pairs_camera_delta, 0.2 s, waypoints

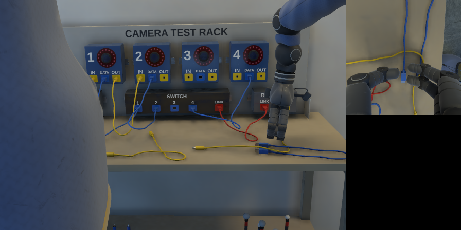R 322 69 1271, -8 96 27, -27 24 -93, 16, tips 0 -20 158, 15 18 160, -15 19 159. Camera 1294, -3 -95 -30

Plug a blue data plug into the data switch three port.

position x=+11 y=+11 z=+3 rotation rx=+1.2 ry=-0.3 rz=-1.7 grip=-3 thumb thumb_x=+0 thumb_y=+2 thumb_z=-1 index index_x=+0 index_y=-3 index_z=-1 middle middle_x=+0 middle_y=-3 middle_z=-1
